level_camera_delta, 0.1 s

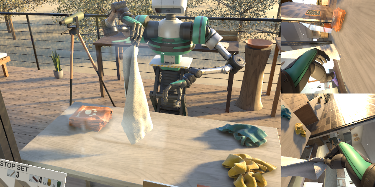R -38 354 1243, -11 84 -54, 86 -20 -47, 0, tips 16 39 125, 22 53 126, 4 46 124, -12 47 122, -28 49 110. L 148 714 1319, -24 65 -72, 97 14 -19, 43, tips 15 -18 124, 21 -76 125, 4 -76 125, -12 -77 122, -28 -79 109. Base. Camera 1733, -2 45 89, 100 4 0

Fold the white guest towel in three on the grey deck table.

R500500500t505543476i497473487m501491494r500500500l500501500 L500500500500500500501t500500500i500500500m500500500r500500500l500500500 B500500500
